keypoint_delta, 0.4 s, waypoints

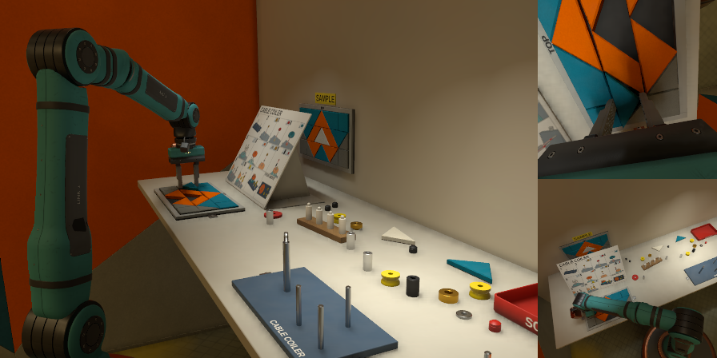R -275 357 1581, 0 100 0, -94 0 -35, 42. Camera 389, -1 22 98, 100 3 0

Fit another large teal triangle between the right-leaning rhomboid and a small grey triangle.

R499502500516500505486500494
